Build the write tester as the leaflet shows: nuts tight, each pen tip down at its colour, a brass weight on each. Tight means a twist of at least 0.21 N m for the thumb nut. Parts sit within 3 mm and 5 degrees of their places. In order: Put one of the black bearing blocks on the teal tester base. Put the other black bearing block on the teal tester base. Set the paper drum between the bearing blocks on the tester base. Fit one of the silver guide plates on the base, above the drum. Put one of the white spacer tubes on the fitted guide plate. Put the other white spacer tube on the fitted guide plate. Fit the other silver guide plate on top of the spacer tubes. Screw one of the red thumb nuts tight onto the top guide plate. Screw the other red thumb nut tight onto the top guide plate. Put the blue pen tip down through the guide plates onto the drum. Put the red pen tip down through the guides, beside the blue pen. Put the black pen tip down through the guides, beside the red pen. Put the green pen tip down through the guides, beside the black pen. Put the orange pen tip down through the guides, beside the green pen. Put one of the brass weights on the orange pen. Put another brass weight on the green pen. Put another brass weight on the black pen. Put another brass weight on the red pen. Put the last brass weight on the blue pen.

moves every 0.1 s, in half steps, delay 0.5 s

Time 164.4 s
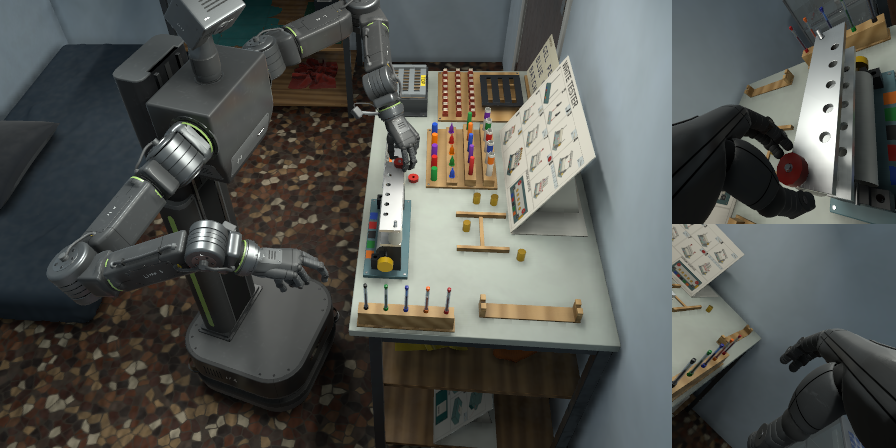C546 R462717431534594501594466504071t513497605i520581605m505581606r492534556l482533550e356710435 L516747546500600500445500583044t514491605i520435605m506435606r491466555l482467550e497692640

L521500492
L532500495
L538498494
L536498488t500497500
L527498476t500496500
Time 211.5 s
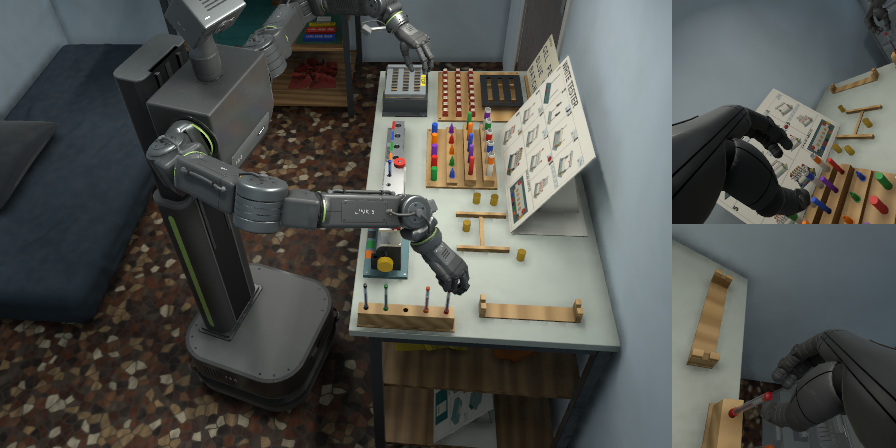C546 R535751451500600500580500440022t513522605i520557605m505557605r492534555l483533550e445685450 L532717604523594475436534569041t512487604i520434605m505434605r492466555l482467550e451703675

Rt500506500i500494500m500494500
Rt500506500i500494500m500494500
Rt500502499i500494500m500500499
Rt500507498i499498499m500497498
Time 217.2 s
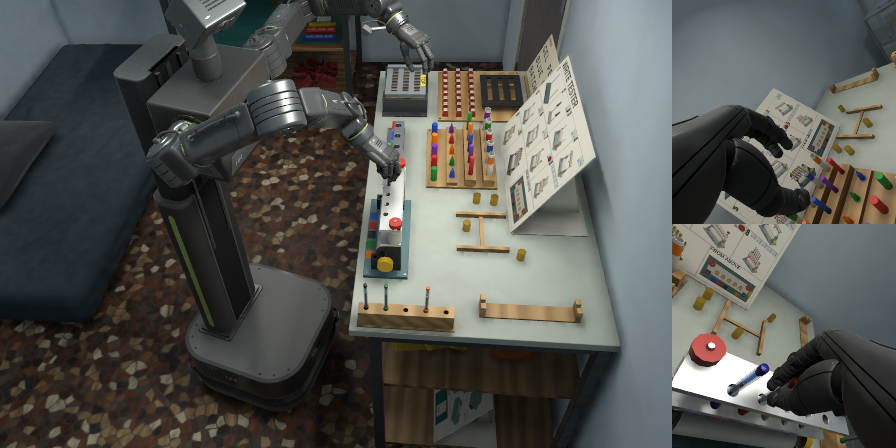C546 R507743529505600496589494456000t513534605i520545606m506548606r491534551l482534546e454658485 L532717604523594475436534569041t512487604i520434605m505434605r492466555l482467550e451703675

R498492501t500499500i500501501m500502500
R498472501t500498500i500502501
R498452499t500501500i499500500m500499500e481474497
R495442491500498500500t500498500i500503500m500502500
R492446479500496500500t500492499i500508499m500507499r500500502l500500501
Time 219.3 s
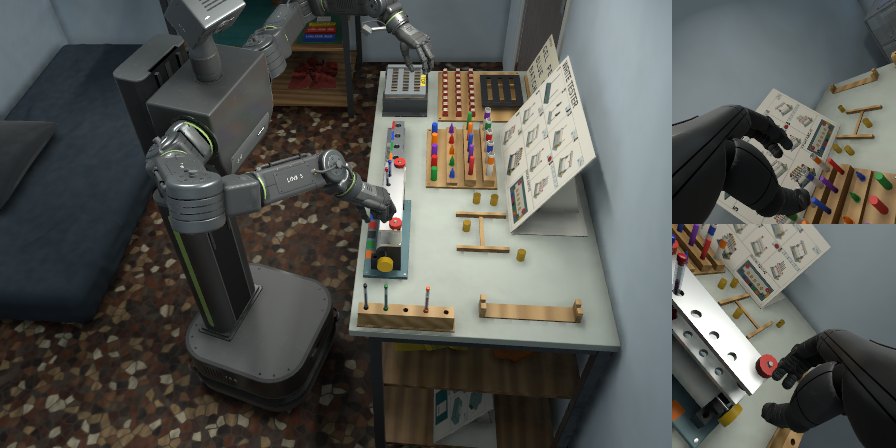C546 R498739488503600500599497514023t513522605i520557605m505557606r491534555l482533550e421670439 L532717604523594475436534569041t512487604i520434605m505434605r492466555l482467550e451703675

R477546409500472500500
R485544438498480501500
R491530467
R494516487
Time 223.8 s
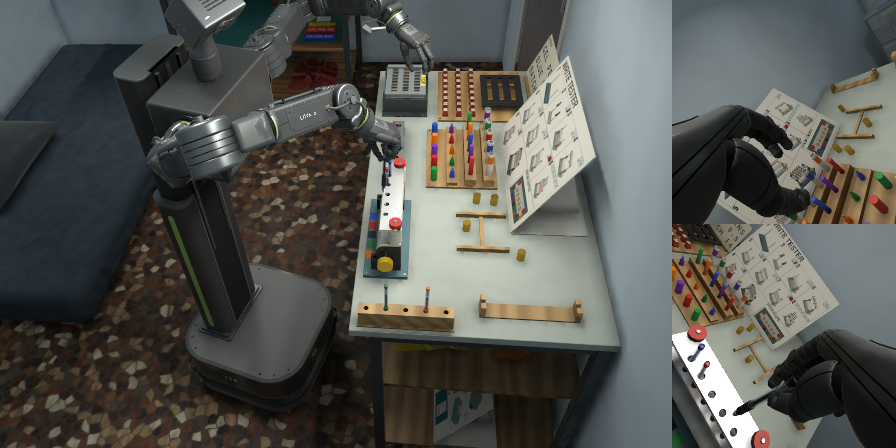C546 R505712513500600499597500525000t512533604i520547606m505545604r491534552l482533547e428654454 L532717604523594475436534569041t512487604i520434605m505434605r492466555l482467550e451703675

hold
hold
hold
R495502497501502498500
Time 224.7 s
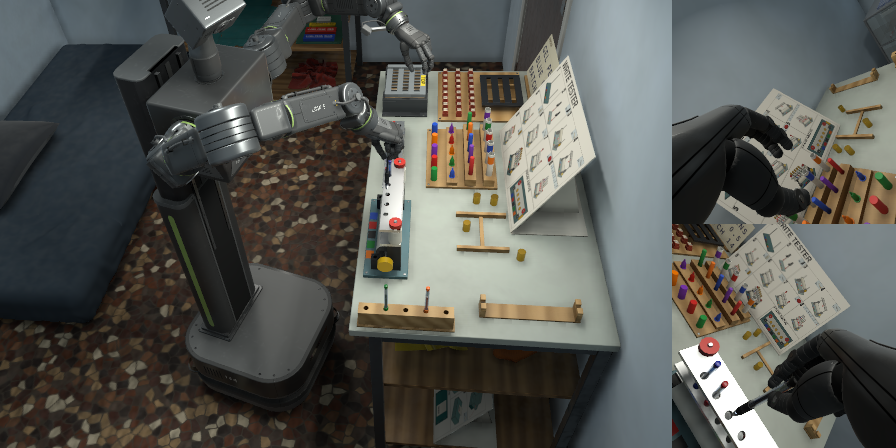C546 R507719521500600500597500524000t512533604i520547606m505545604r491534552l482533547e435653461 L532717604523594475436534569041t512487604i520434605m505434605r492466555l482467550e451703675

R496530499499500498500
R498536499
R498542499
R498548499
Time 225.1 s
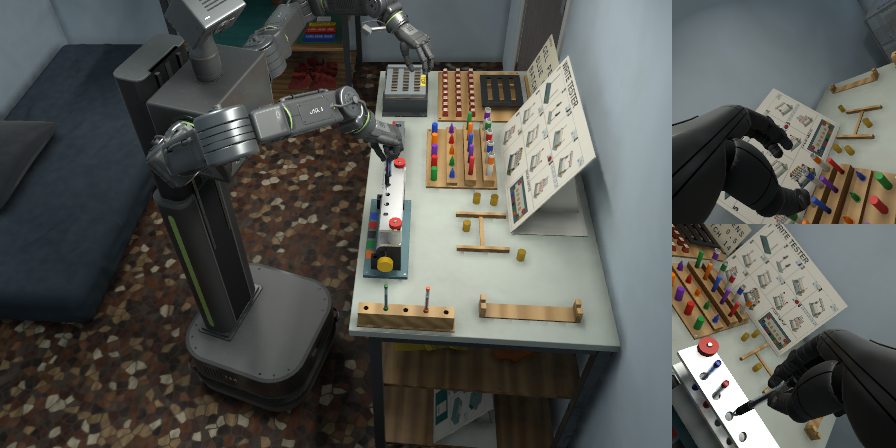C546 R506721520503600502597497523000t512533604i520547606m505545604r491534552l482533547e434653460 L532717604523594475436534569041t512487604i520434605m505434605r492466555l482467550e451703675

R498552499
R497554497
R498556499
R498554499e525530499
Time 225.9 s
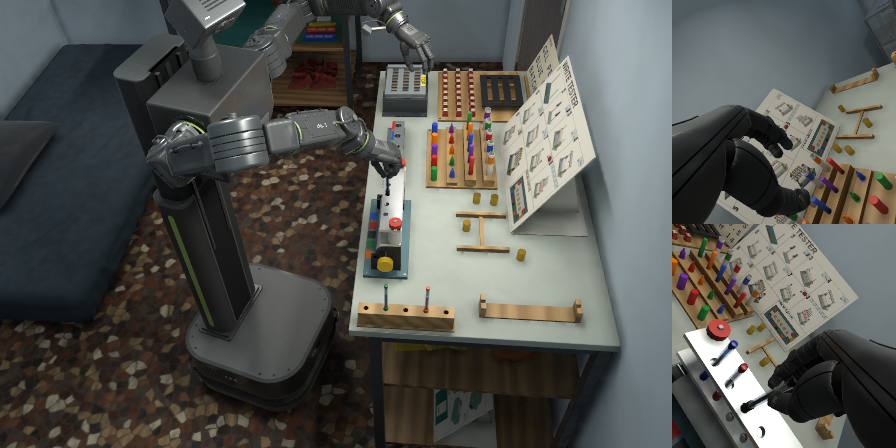C546 R506734520504600502597495523000t512533604i520547606m505545604r491534552l482533547e439658460 L532717604523594475436534569041t512487604i520434605m505434605r492466555l482467550e451703675

hold
hold
hold
R498498499t500502499i499498499m501500500r500501499
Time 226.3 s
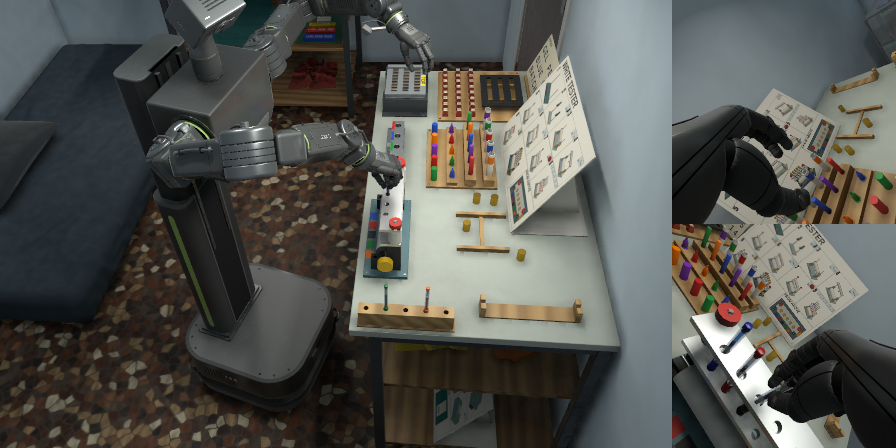C546 R506742520504600502597495523000t512533604i520547606m505545604r491534552l482533547e443663460 L532717604523594475436534569041t512487604i520434605m505434605r492466555l482467550e451703675

R498496499t500497500i500503500m500505501r500500501l501500501
Rt500492501i500507500m500510501r500500502
R498492499t500490501i500508500m500510501
R498474499i500507500m500507500r500500502l500500501
R498456499t500499500i500501500m500501500r500500502l500500501
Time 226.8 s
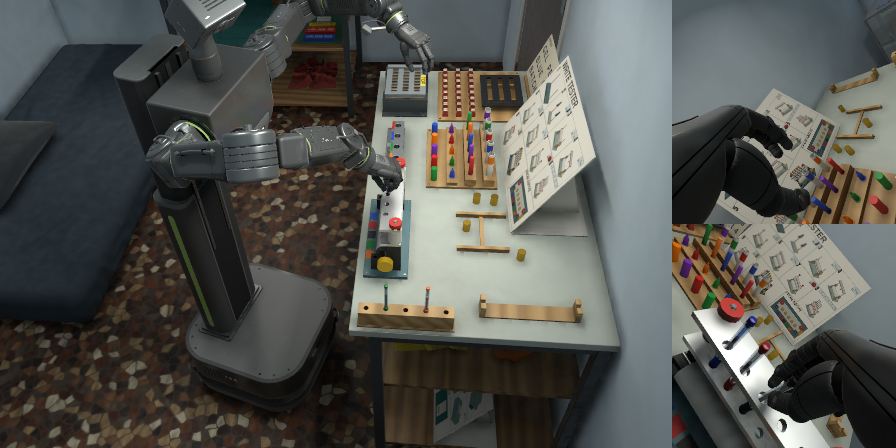C546 R506744520504600502597495523000t512533604i520547606m505545604r491534552l482533547e443664459 L532717604523594475436534569041t512487604i520434605m505434605r492466555l482467550e451703675

R496444493t500498500i500502500m500502500l500500501
R495446483l500500501e470466498
R493460454500502500500l500500501e461476480
R494478425500504500500l500500501e453496459
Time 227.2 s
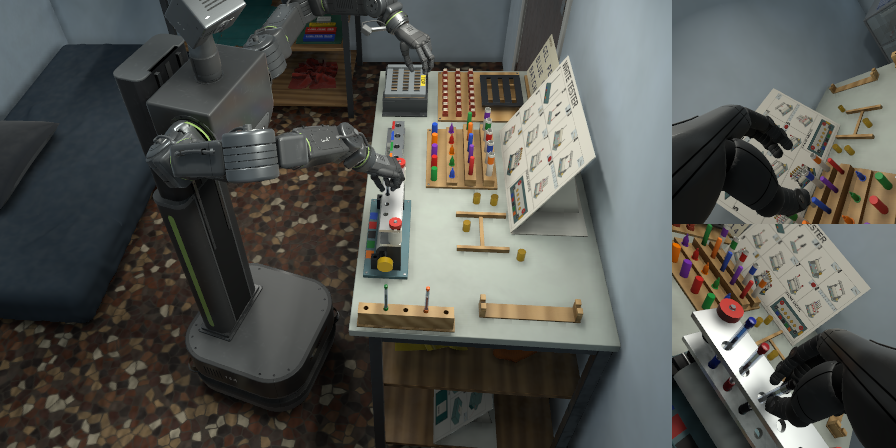C546 R506743520504600502597495523014t512527605i520553605m505553605r492534553l482533548e443664459 L532717604523594475436534569041t512487604i520434605m505434605r492466555l482467550e451703675

R492498396501506502500e448528432
R491512378499508502500e443554416
R489522370499510502500e443568414
R488526368499512502500e440576417
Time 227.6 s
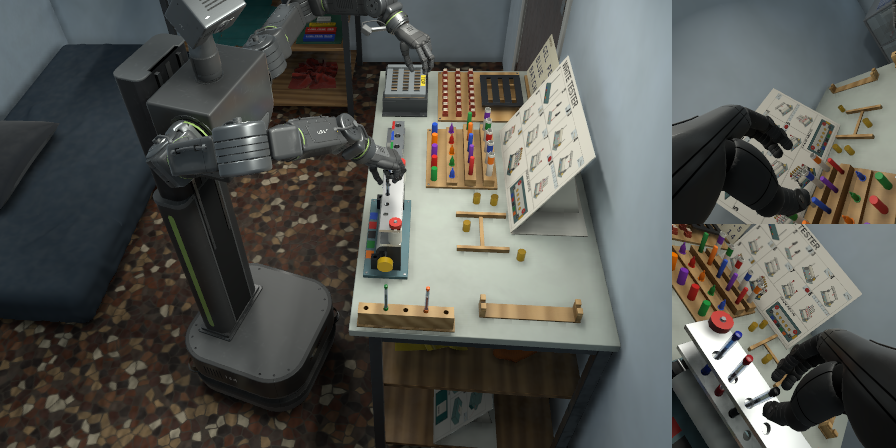C546 R506736519505600502597495523021t512523605i520556605m505556606r492534555l482533549e439659459 L532717604523594475436534569041t512487604i520434605m505434605r492466555l482467550e451703675

R488530368497514503500e439568432
R488532368497514505500e440566442
R489534370497514505500e443562452
R489536370499512504500e445554459
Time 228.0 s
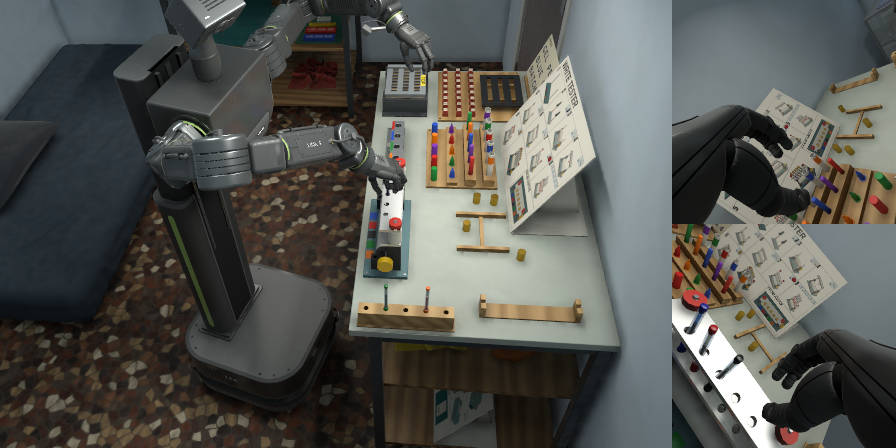C546 R505734505504600502598496520022t512522605i520557605m505557606r492534555l482533550e431661450 L532717604523594475436534569041t512487604i520434605m505434605r492466555l482467550e451703675

R490542374499510502500e452548468
R491546384498508501500e459554472
R492548411498506501500e469546479
R492544442498504501500e489538489
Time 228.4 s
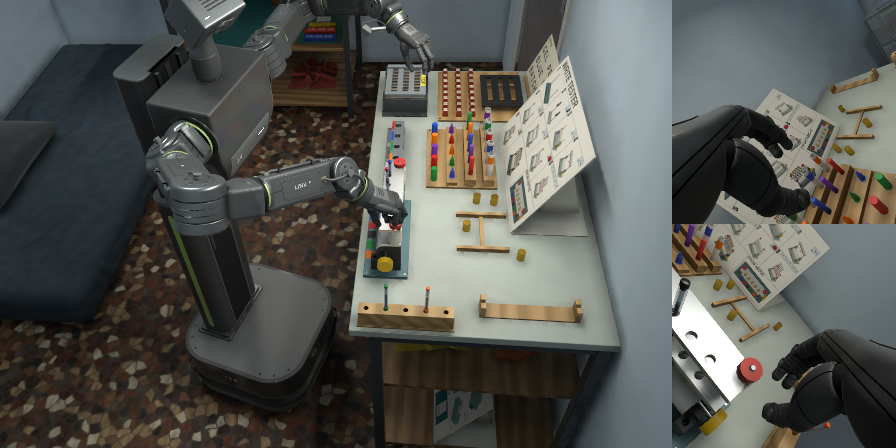C546 R504738483502600501599497513022t512522605i520557605m505557606r492534555l482533550e421673438 L532717604523594475436534569041t512487604i520434605m505434605r492466555l482467550e451703675

R496532470
hold
hold
R498500499
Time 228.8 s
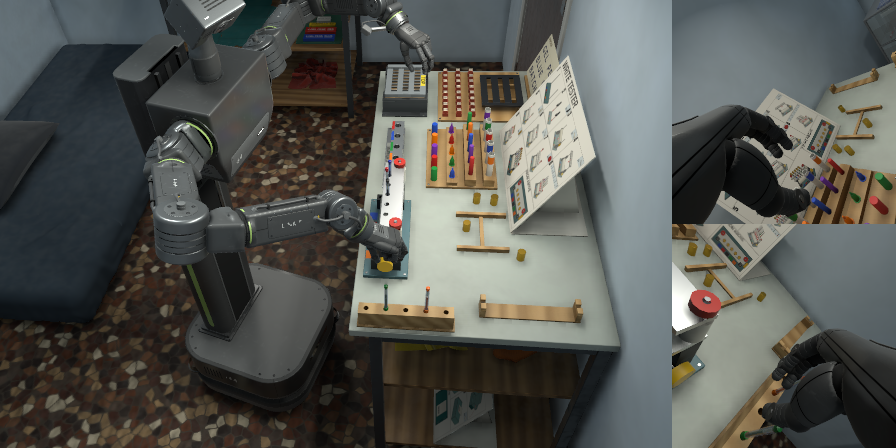C546 R503745463501600501600499507022t512522605i520557605m505557606r492534555l482533550e412682431 L532717604523594475436534569041t512487604i520434605m505434605r492466555l482467550e451703675

hold
hold
R498520501
R498540501t500504500i500497500m500496500
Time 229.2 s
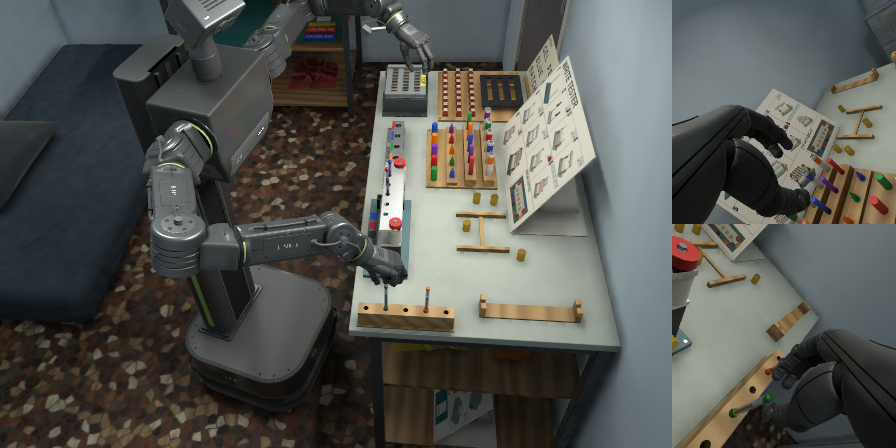C546 R502751455500600500600500506022t512522605i520557605m505557606r492534555l482533550e410687430 L532717603523594475436534569041t512487604i520434605m505434605r492466555l482467550e451703675

R498554501t500506500i500495500m500494500
R498554501t500506500i500495500
R498538501t500506500i500494500m500494500
Rt500506500i500494500m500494500
Rt500506500i500494500m500494500
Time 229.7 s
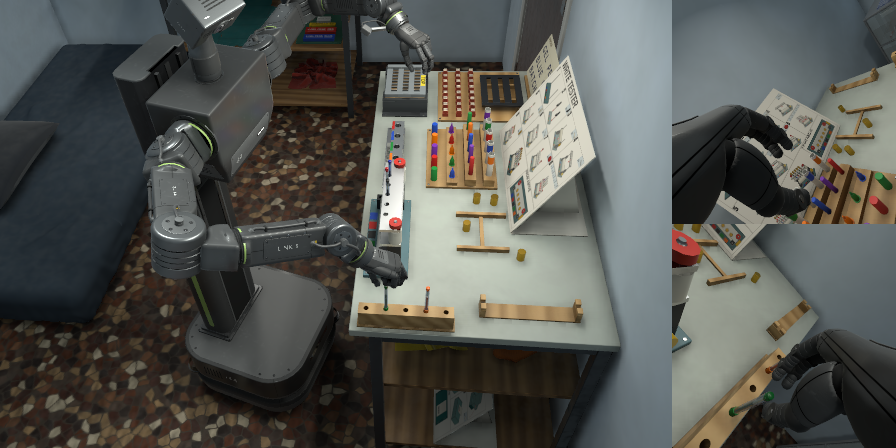C546 R502753455500600500600500506022t512522605i520557605m505557606r492534555l482533550e410687430 L532717604523594475436534569041t512487604i520434605m505434605r492466555l482467550e451703675

Rt500506500i500494500m500494500
Rt500501499m500495499
Rt501506497i499497498m500497498
Rt501507497i499498498r500500498l501500498
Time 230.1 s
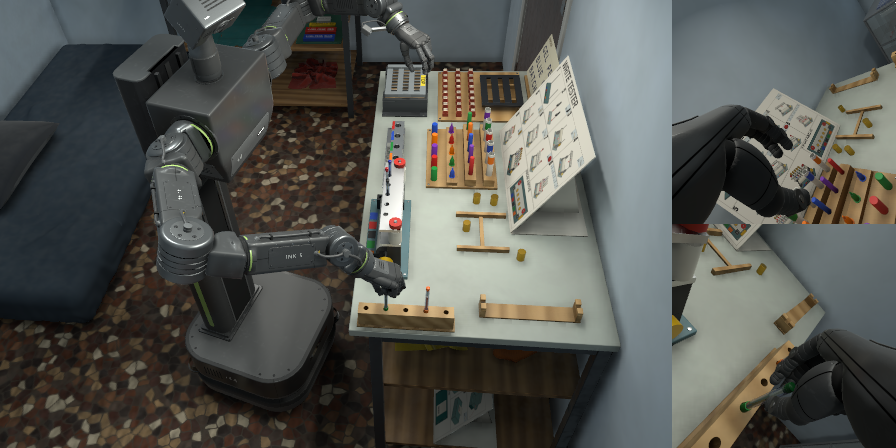C546 R502761455500600500600500506008t512529605i520550606m505550606r492534555l482533550e412691430 L532717603523594475436534569041t512487604i520434605m505434605r492466555l482467550e451703675

Rt501509498i499497499m500498499
R498484499r500500497
R498460499l500500498
R498432501m499496498e488470501
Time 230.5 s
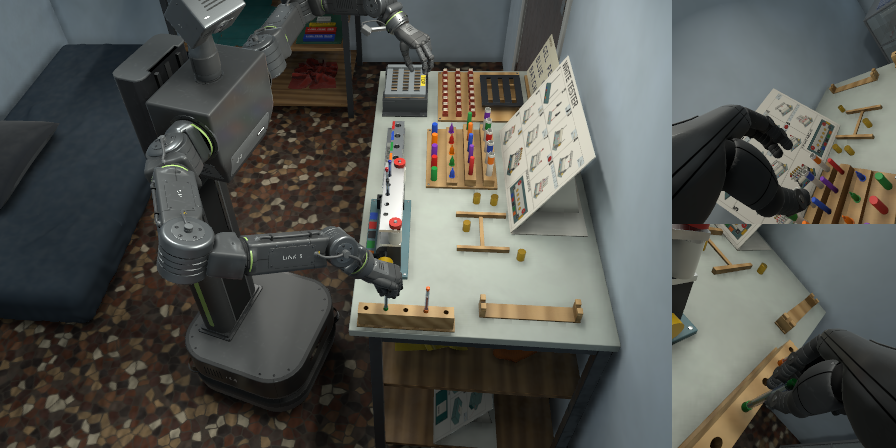C546 R502761455500600500600500506001t512531605i521546606m505545606r492534555l482533550e412691430 L532717604523594475436534569041t512487604i520434605m505434605r492466555l482467550e451703675

R497414503e486466502
R497402513e489458505
R498396532
R500392554
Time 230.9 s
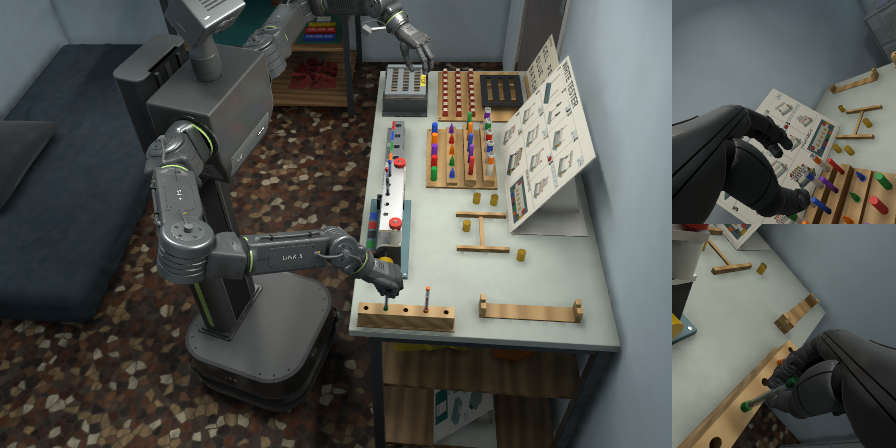C546 R502760455500600500600500506000t513533605i520546606m506546606r492534553l482533548e412691430 L532717603523594475436534569041t512487604i520434605m505434605r492466555l482467550e451703675

R503392578
R504394596
R503400609e541436534
R505406615e547434541
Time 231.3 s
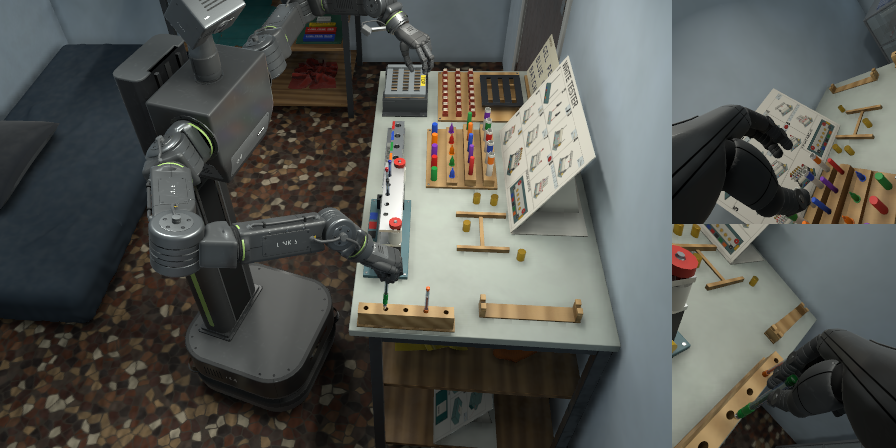C546 R502747456500600500600500506000t513534605i521547606m505543605r492534552l482533546e410686430 L532717604523594475436534569041t512487604i520434605m505434605r492466555l482467550e451703675

R504412619e549432549
R505418623
R504424626
R503440624
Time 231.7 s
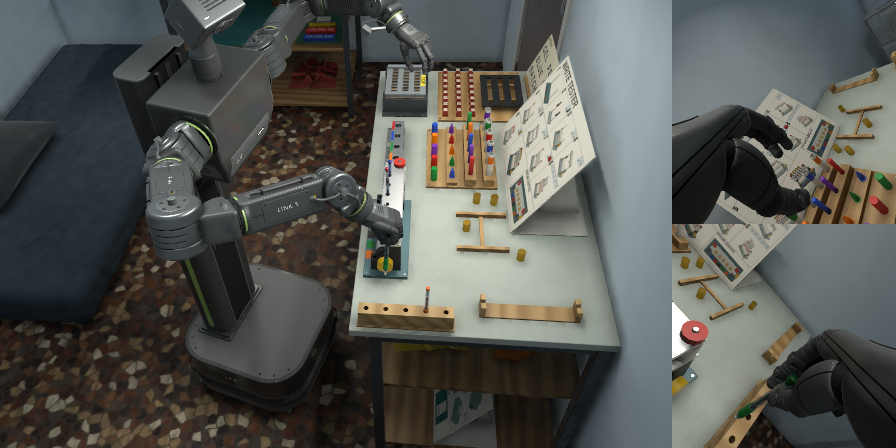C546 R503729469500600500600500506000t513534605i521547606m505543605r492534552l482533546e412678432 L532717603523594475436534569041t512487604i520434605m505434605r492466555l482467550e451703675

R503462615e553454564
R503490599e549466555
R501520577e543484544
R499544550e537500527
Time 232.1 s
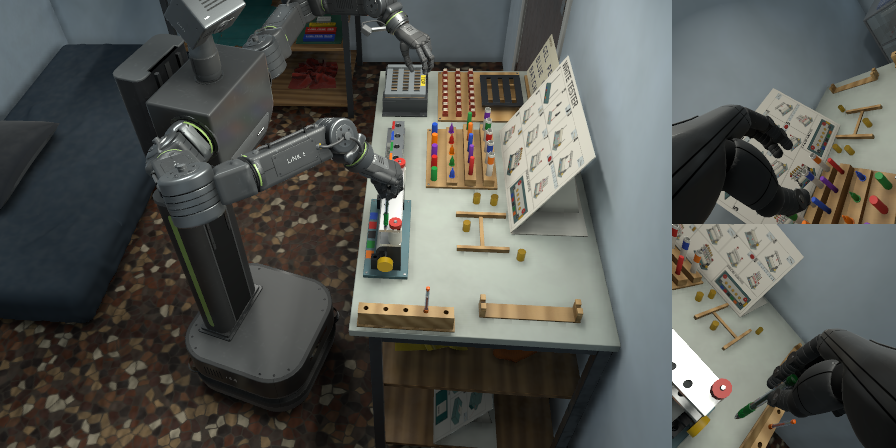C546 R504715488500600499600500506000t513534605i521547606m505543605r492534552l482533546e420667440 L532717604523594475436534569041t512487604i520434605m505434605r492466555l482467550e451703675

R497560528e531512514
R497554511
R497536503
hold
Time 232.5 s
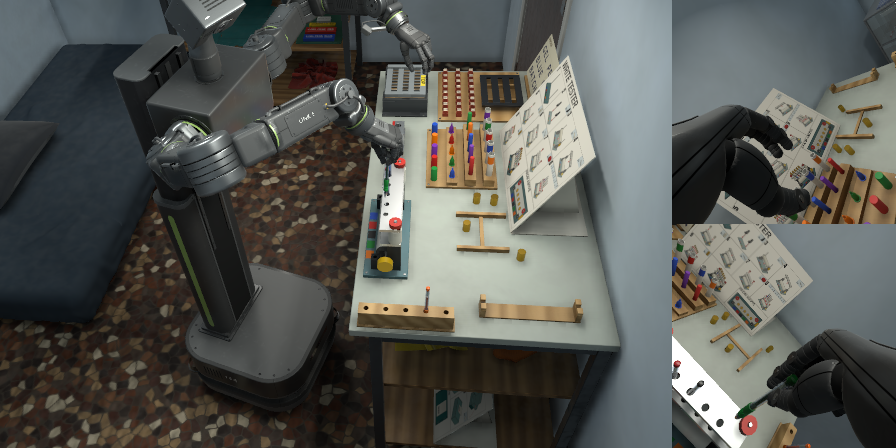C546 R506709507500600499600500506000t513534605i521547606m505543605r492534552l482533546e428659450 L532717604523594475436534569041t512487604i520434605m505434605r492466555l482467550e451703675

hold
hold
hold
R496500499504500499500
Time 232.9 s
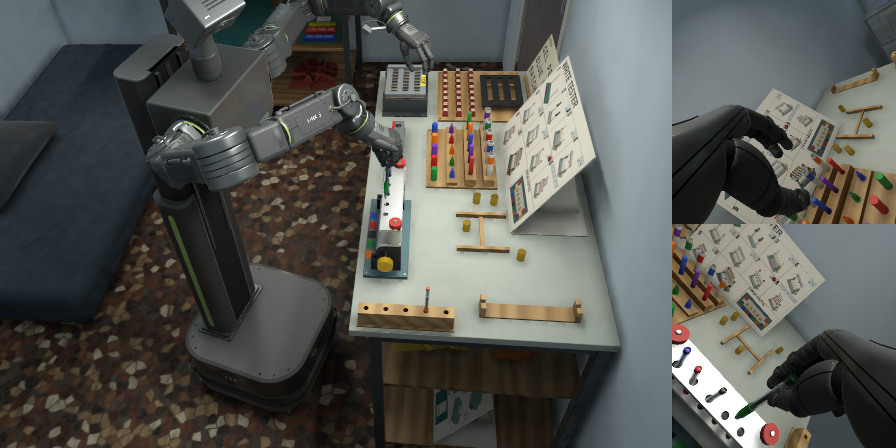C546 R506718512500600500600500506000t513534605i521547606m505543605r492534552l482533546e434660453 L532717604523594475436534569041t512487604i520434605m505434605r492466555l482467550e451703675

R495502497505500496500
R493504498507500494500
R493506498507500494500
R493506498509500493500
R493506498509500493500
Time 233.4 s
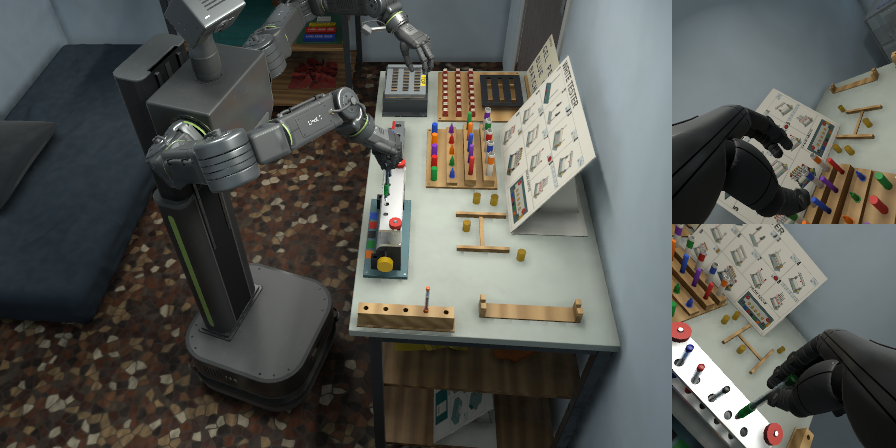C546 R506719512500600500600500506000t513534605i521547606m505543605r492534552l482533546e434660453 L532717604523594475436534569041t512487604i520434605m505434605r492466555l482467550e451703675

R493512498507500494500
R493520498
R495528497
R497534497
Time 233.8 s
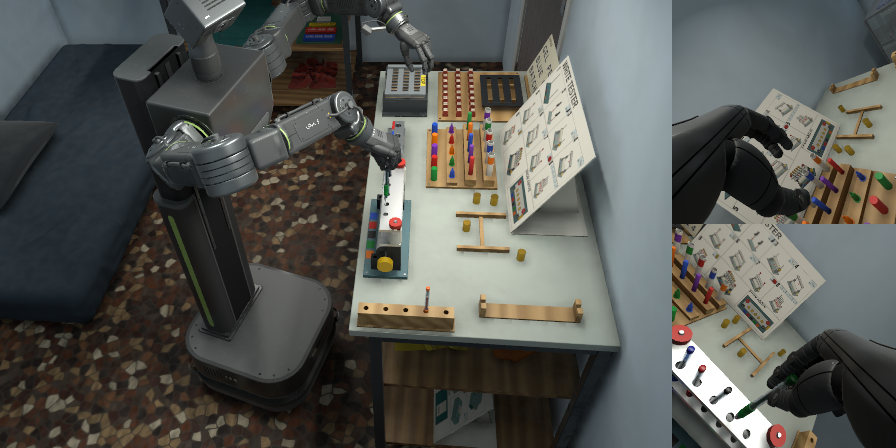C546 R505720512503600503600497506000t513534605i521547606m505543605r492534552l482533546e433661451 L532717604523594475436534569041t512487604i520434605m505434605r492466555l482467550e451703675

R498542499
R498548499e515520500
R498554499e516522500
R499556498e516524500
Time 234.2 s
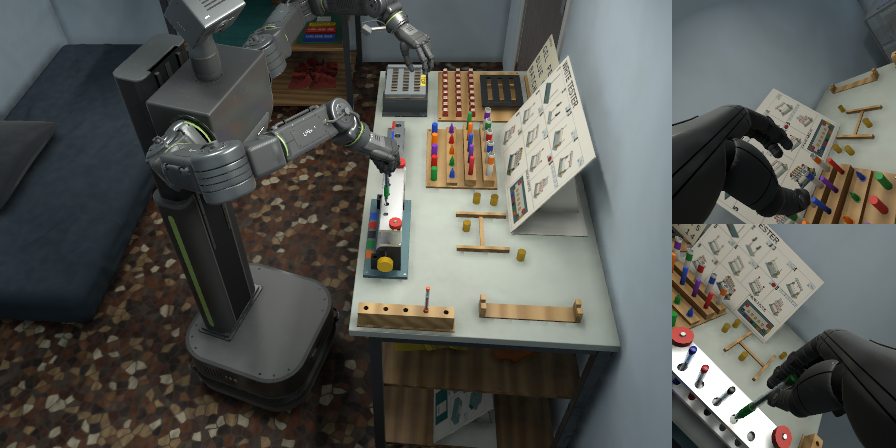C546 R505722512506600507600494505000t513534605i521547606m505543605r492534552l482533546e432664449 L532717604523594475436534569041t512487604i520434605m505434605r492466555l482467550e451703675

R498560499
R498560499
R497552497
R497540497
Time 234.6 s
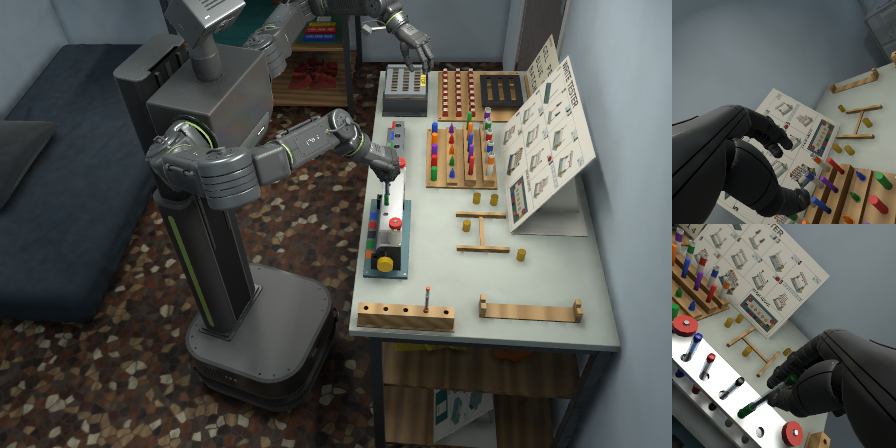C546 R505729512506600507600494505000t513534605i521547606m505543605r492534552l482533546e434667449 L532717604523594475436534569041t512487604i520434605m505434605r492466555l482467550e451703675

R497524497
R498512499
hold
hold
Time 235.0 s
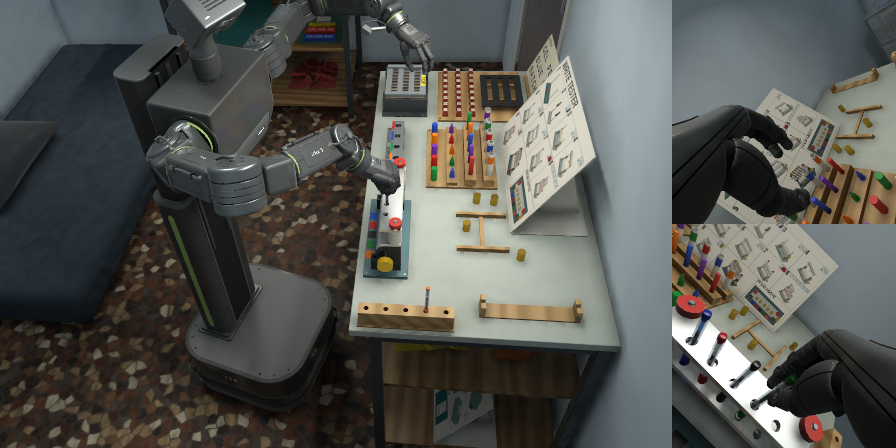C546 R505739512506600507600494505000t513534605i521547606m505543605r492534552l482533546e437671448 L532717604523594475436534569041t512487604i520434605m505434605r492466555l482467550e451703675

Rr500501499l500501500
R498498499t500501499i499499499m501502500r500501500l500500501
R498496499t500494500i500508501m501509501r500500502
R498492499t500489500i500510500m500512501r500500503l500499503
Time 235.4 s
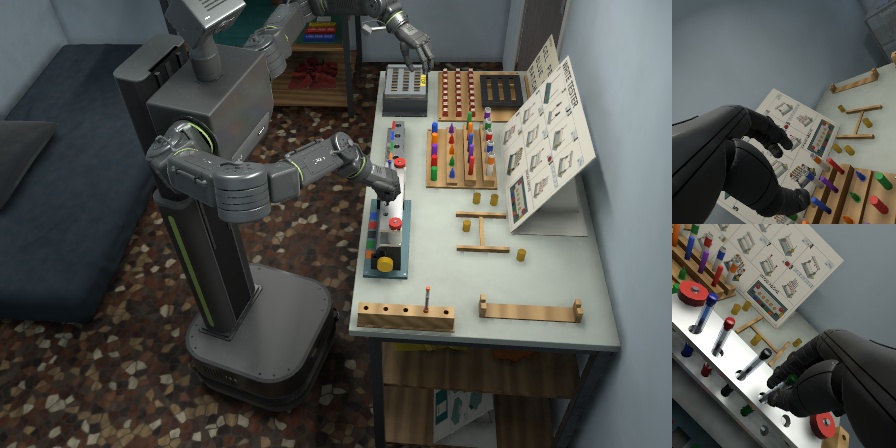C546 R505743511506600507600494505000t513534605i521547606m505543605r492534552l482533546e439675448 L532717604523594475436534569041t512487604i520434605m505434605r492466555l482467550e451703675

R498472499t500489500i500508499m500512501r500500502
R498452499t500499500i499497499m500501500r500500502e486470502
R499440490t500497500i499500499m500502500l501500501e479466500
R504444476t500497500i500502500m500502500e474470495
R515464444e468488482
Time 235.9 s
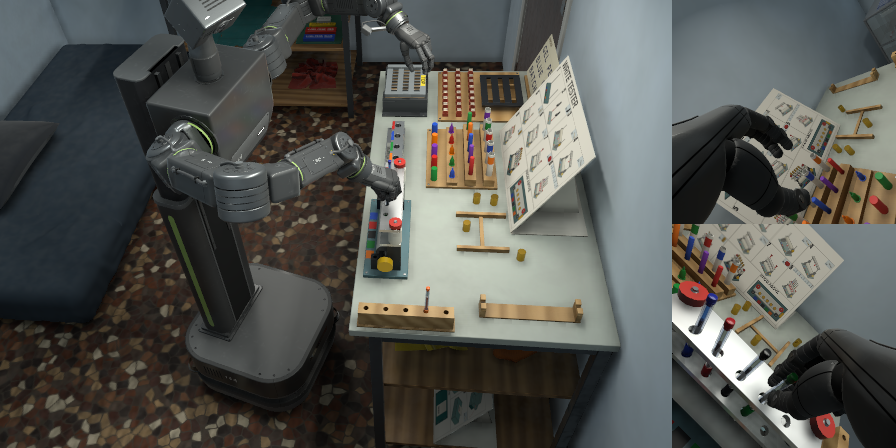C546 R505743511506600507600494505005t513532605i521551607m505548605r492534553l482533547e439675448 L532717604523594475436534569041t512487604i520434605m505434605r492466555l482467550e451703675

R529486411498500501500e463504471
R536506384497500503500e466518466
R541520370495500504500e470526467
R541528364495500504500e477532471
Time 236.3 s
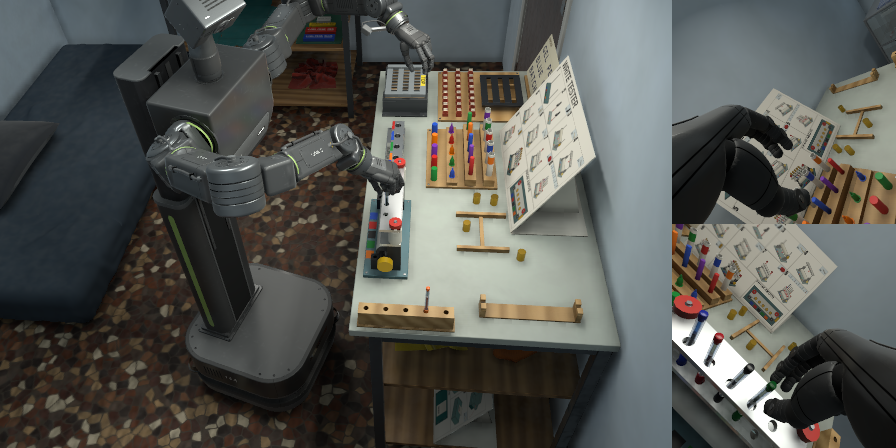C546 R505736511506600507600494505016t513525605i520553606m505554605r492534555l482533550e437671448 L532717604523594475436534569041t512487604i520434605m505434605r492466555l482467550e451703675

R541534364493500504500e485534477
R541536364493500504500e493536481
R542540366493500504500
R542544368495500504500
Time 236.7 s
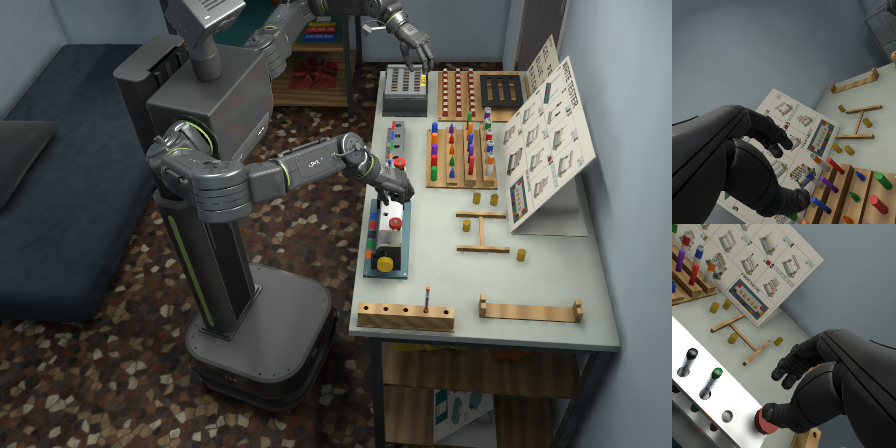C546 R510734497505600506600495506022t512522605i520557606m505557606r492534555l482533550e431671444 L532717604523594475436534569041t512487604i520434605m505434605r492466555l482467550e451703675

R538550375
R529552403496500501500
R517550435
R509534466
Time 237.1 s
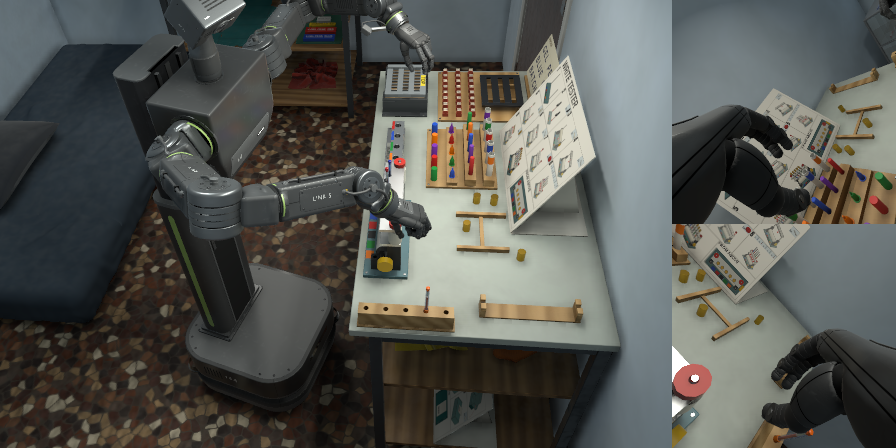C546 R517740475502600503600498506022t512522605i520557606m505557606r492534555l482533550e428676440 L532717604523594475436534569041t512487604i520434605m505434605r492466555l482467550e451703675

R502518485
hold
hold
hold
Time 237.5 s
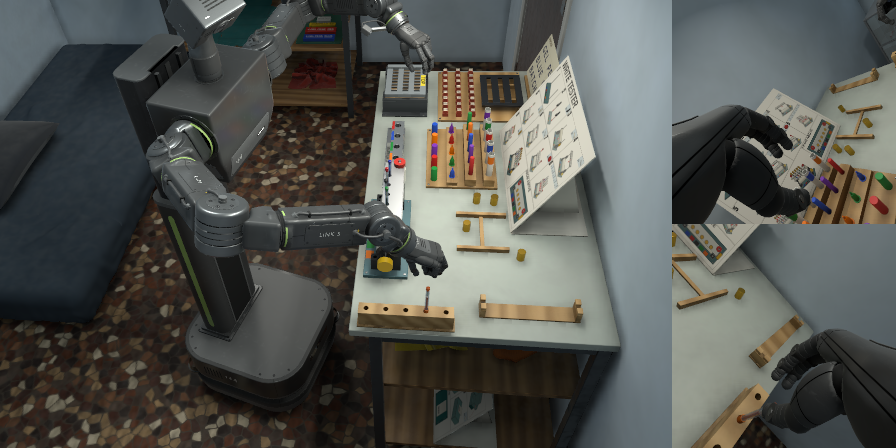C546 R523748455500600501600500506022t512522605i520557606m505557606r492534555l482533550e429684438 L532717603523594475436534569041t512487604i520434605m505434605r492466555l482467550e451703675

R498520501
R500540500t500504500i500495500m500497500e514512506
R500554500500502500500t500506500i500493500m500494500e517516508
R500554500t500506500i500493500e514520506
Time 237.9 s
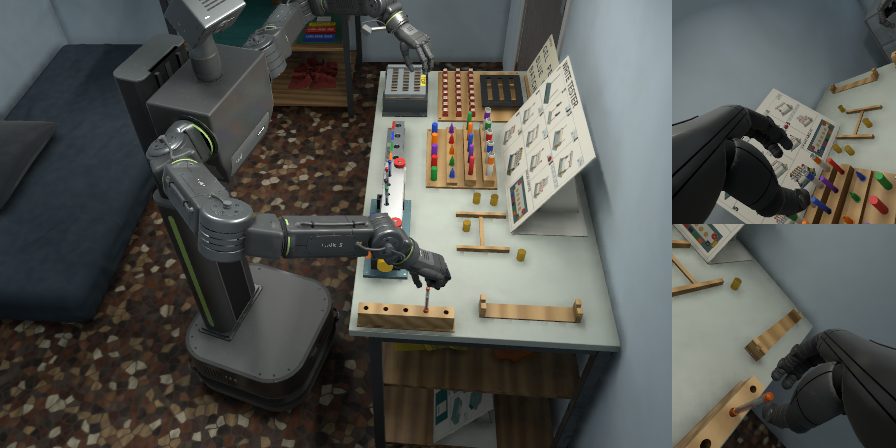C546 R524751453500600500600500506022t512522605i520557606m505557606r492534555l482533550e430687438 L532717604523594475436534569041t512487604i520434605m505434605r492466555l482467550e451703675

R498538501t500506500i500493500m500494500
Rt500505500i500493500m500494500
Rt500505500i499492500m500494500
Rt500505500m500494500
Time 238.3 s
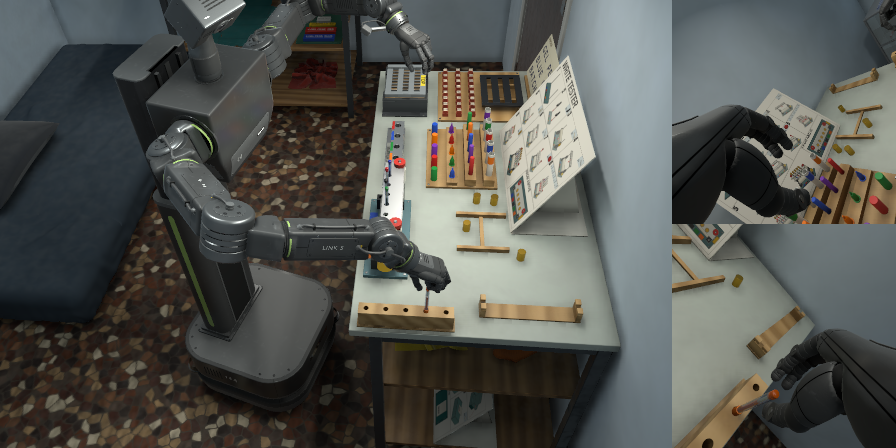C546 R524755453500600500600500506019t512523605i520555606m505555606r492534555l482533550e431688438 L532717604523594475436534569041t512487604i520434605m505434605r492466555l482467550e451703675

Rt500502499m500498499
Rt501506498i499497499m500498498r500500499l500500499
Rr500500498l500500498
Ri500499499
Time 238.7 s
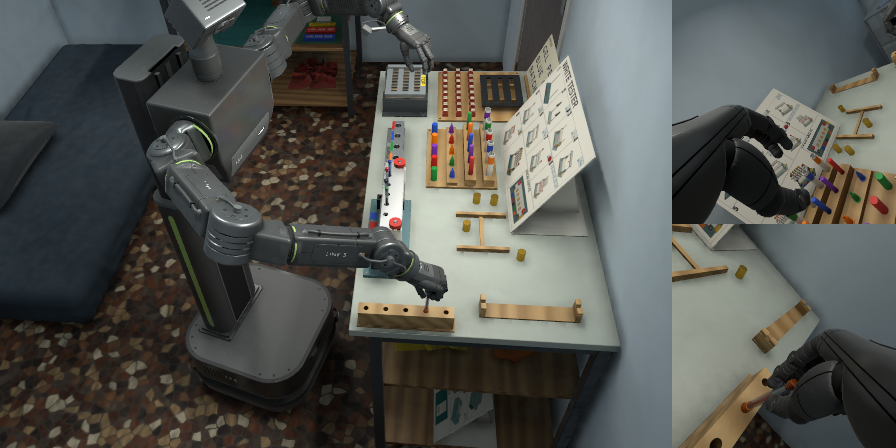C546 R525761453500600500600500505004t513530605i521546606m505548606r492534555l482533550e432691439 L532717604523594475436534569041t512487604i520434605m505434605r492466555l482467550e451703675

R498486499r500500498l500500498
R498462499
R498438499r500500498l500501499
R496420501
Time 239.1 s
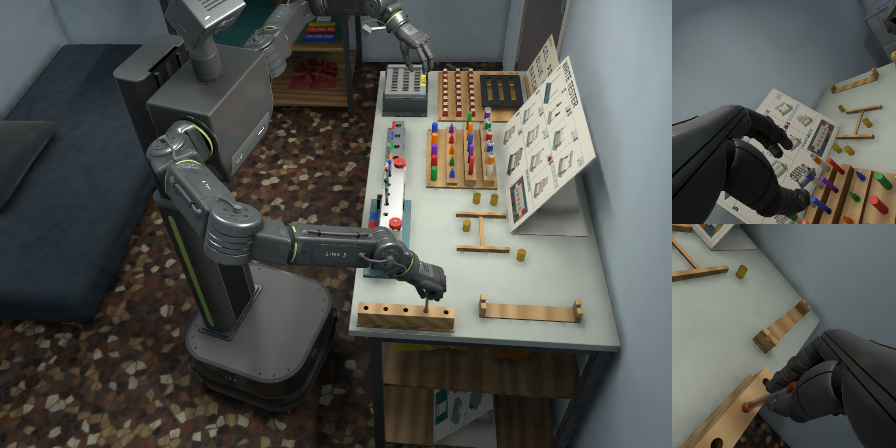C546 R525761453500600500600500505001t512531605i520542606m505546605r492534555l482533549e432691439 L532717604523594475436534569041t512487604i520434605m505434605r492466555l482467550e451703675

R495406505e488458501
R491396513
R487392528
R481394543i500502500l500500499
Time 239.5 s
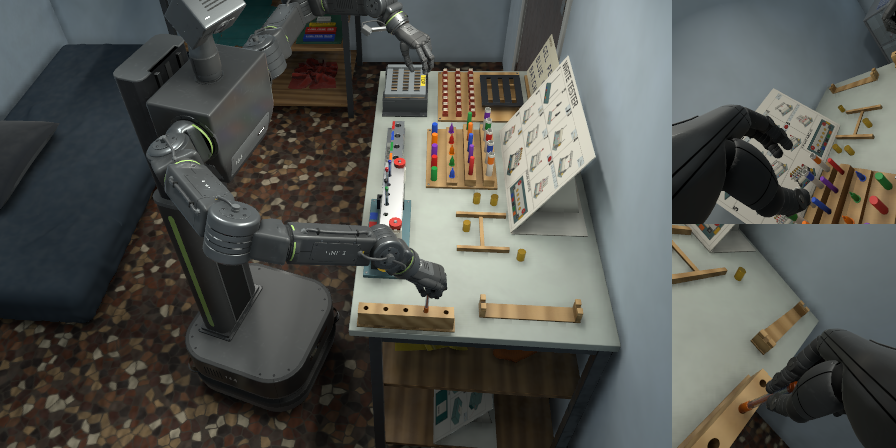C546 R525758453500600500600500505000t512531605i520541605m505546605r492534552l482533547e432690439 L532717604523594475436534569041t512487604i520434605m505434605r492466555l482467550e451703675

R473400561
R466406580e485440514
R460414594
R457424605
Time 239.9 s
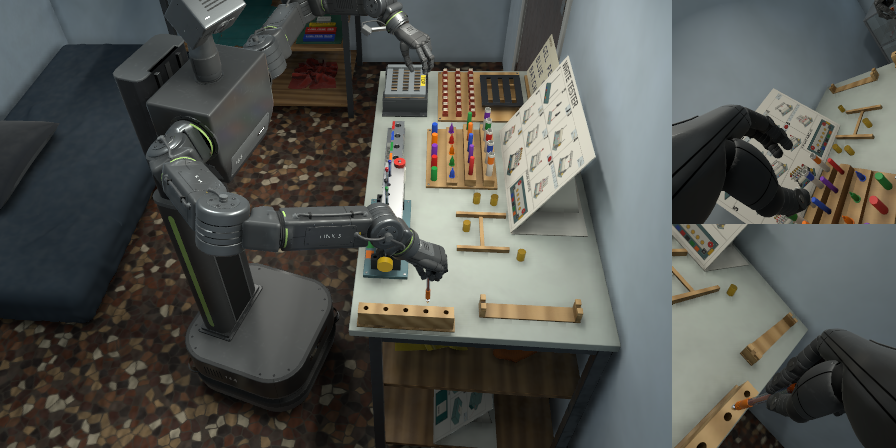C546 R524743454500600500600500505000t512531605i520541605m505546605r492534551l482534547e429684438 L532717604523594475436534569041t512487604i520434605m505434605r492466555l482467550e451703675

R452434611
R451442615
R450450618e503446534
R450460620
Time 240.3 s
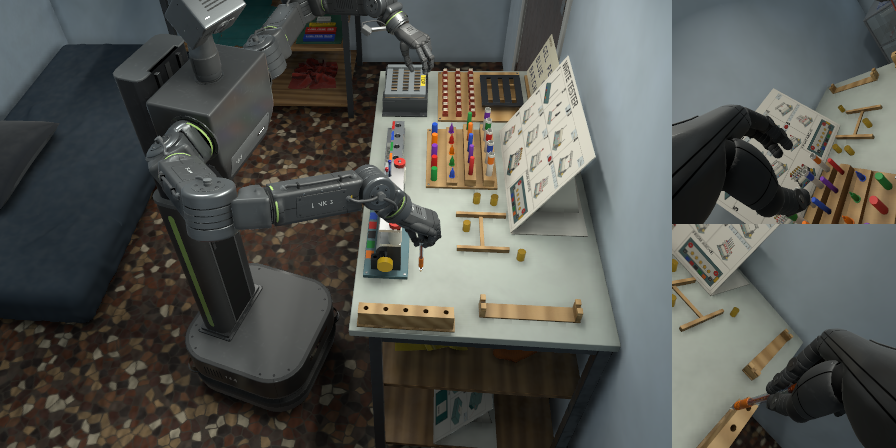C546 R520727464500600500600500505000t512531605i519541605m505547605r492534551l482534546e426675439 L532717604523594475436534569041t512487604i520434605m505434605r492466555l482467550e451703675

R454478610
R460500594
R471524566500498500500
R480540539
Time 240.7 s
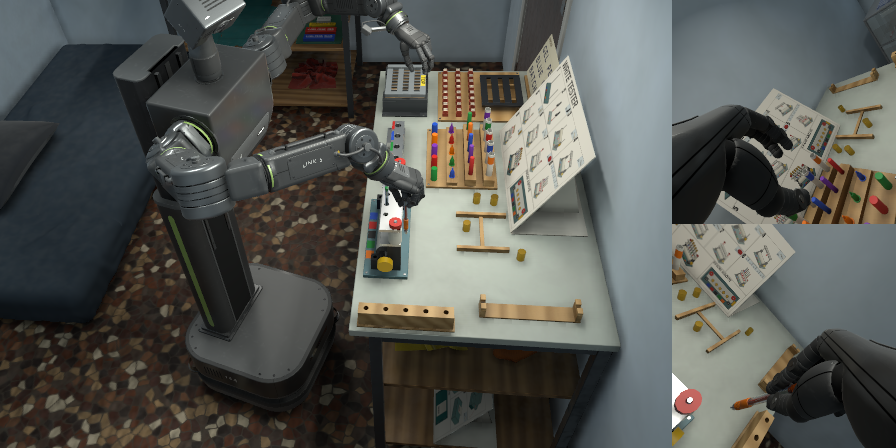C546 R513716482500600500600500505000t512531605i519541605m505547605r492534551l482534546e424666443 L532717604523594475436534569041t512487604i520434605m505434605r492466555l482467550e451703675

R488542518
hold
hold
hold
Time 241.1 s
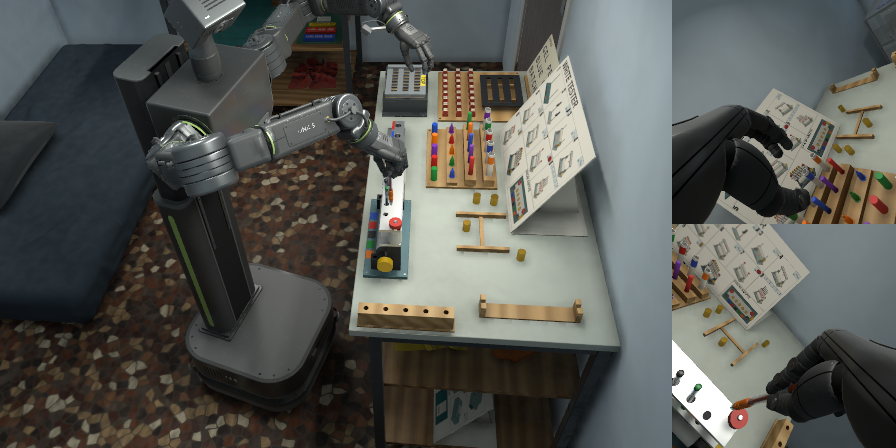C546 R506713500500600500600500505000t512531605i519541605m505547605r492534551l482534546e426658449 L532717604523594475436534569041t512487604i520434605m505434605r492466555l482467550e451703675

hold
hold
R498502499496500501500e503492510
R498504499494500502500
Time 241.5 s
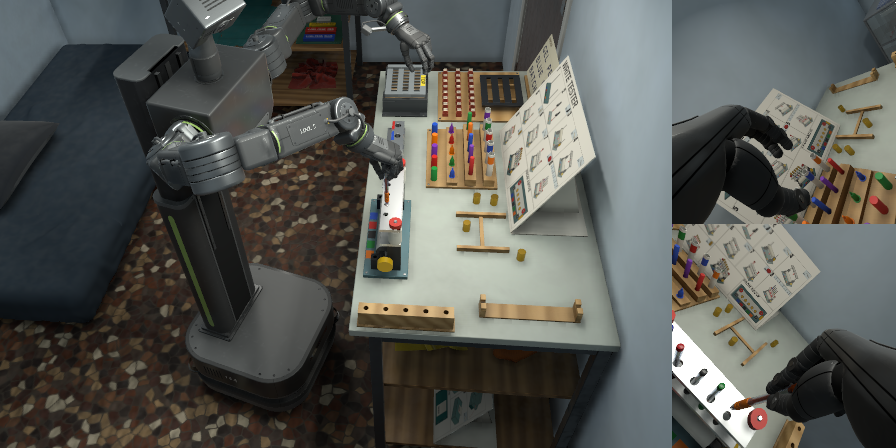C546 R505719504500600500600500506000t512531605i519541605m505547605r492534551l482534546e428659450 L532717604523594475436534569041t512487604i520434605m505434605r492466555l482467550e451703675

R496504501492500502500
R496504501490500503500
R496504501490500503500
R496508501490500503500
R496514501
